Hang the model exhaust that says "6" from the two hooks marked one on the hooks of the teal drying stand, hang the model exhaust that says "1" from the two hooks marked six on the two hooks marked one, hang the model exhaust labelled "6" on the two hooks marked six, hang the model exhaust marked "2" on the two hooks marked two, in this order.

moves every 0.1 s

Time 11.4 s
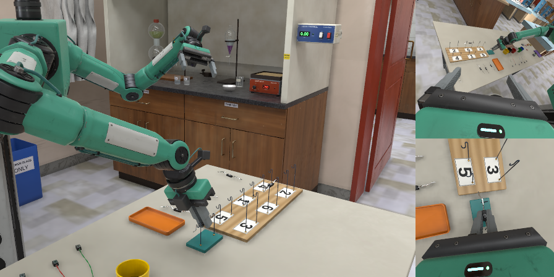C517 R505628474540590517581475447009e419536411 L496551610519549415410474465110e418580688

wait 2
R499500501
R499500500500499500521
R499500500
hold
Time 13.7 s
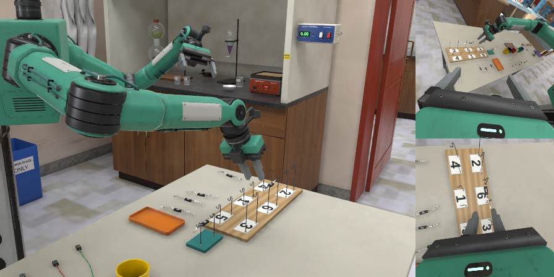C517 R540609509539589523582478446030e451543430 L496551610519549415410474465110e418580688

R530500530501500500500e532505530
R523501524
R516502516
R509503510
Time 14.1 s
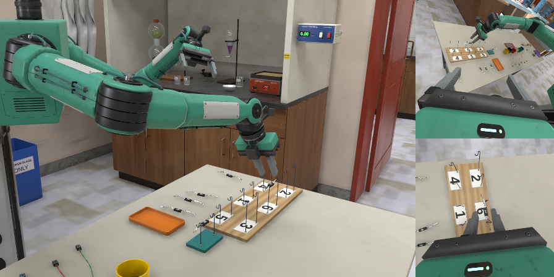C517 R549610518538589524582479446030e462544440 L496551611519549415410474465110e418580688

R503503505
R500502502
R499502500
hold
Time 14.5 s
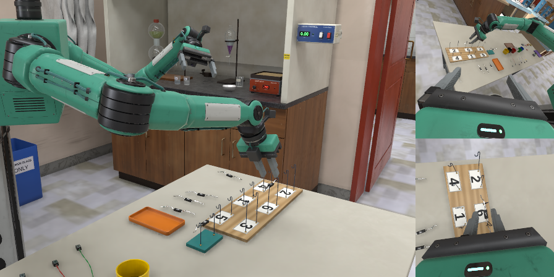C517 R550612519539589524582479446030e463545441 L496551611519549415410474465110e418580688

hold
hold
R499501500
R500504500
R501508499
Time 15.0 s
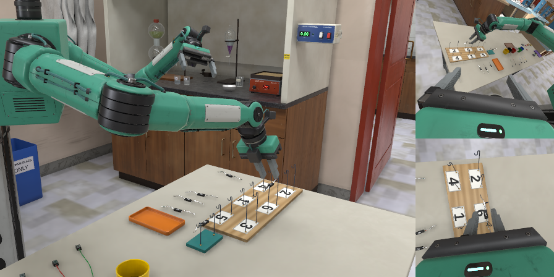C517 R550613519539589524582479446030e463546442 L496551611519549415410474465110e418580688

R501511498
R501512498
R501511499
R501509499
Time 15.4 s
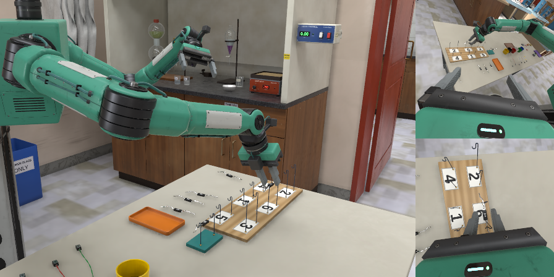C517 R551618518539589524582479446030e463548442 L496551611519549415410474465110e418580688

R500506499
R499504500
R499502500
hold
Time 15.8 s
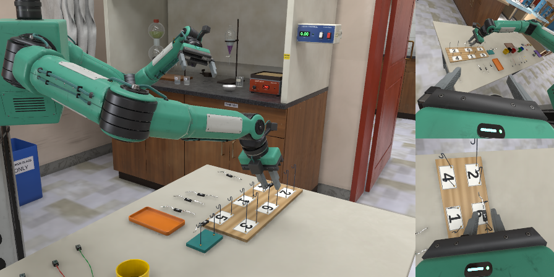C517 R552620518539589524582479446030e463549443 L496551611519549415410474465110e418580688

hold
R499499501500500500477
hold
hold
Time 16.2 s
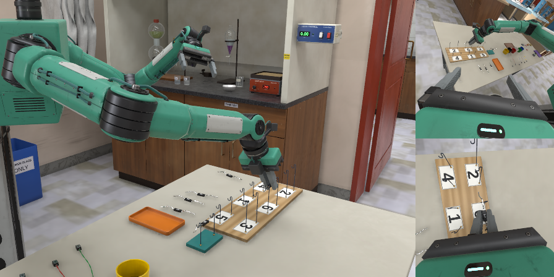C517 R552621518539589524582479446009e464549443 L496551611519549415410474465110e418580688

hold
hold
R499498500500500499497
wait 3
R498494501
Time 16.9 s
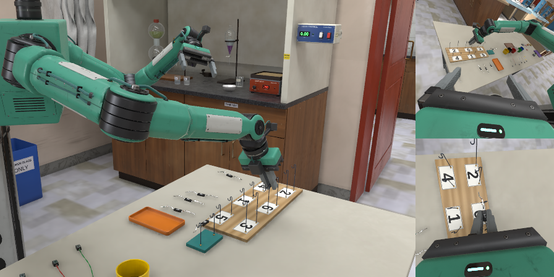C517 R552621518539589524581478446009e463549443 L496551611519549415410474465110e418580688

R496489502
R490482506
R481480512
R470485521
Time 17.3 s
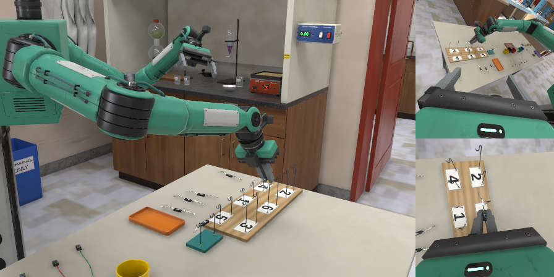C517 R548615520539589524581478446009e462547441 L496551611519549415410474465110e418580688

R462495526
R465508524500499501500e501503502
R474516518e503504504
R485518510
